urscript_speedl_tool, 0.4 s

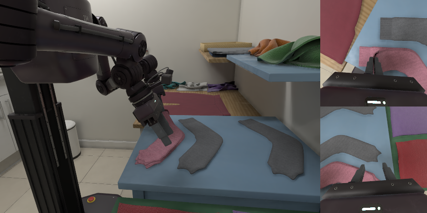R 12 265 499, 49 87 -7, -14 0 -99, 52. L -5 298 820, 24 97 8, 31 0 -95, 3. Base. Camera 510, -1 33 94, 100 4 0

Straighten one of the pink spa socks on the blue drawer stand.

speedl(in_tool([0.000, 0.000, 0.000, 0.00, 0.00, 0.00]), a=5) # right
rq_move(135) # right
speedl(in_tool([0.004, -0.012, -0.008, -0.01, 0.01, 0.00]), a=5) # left
rq_move(134) # left
set_base([0.000, 0.000, 0.000])
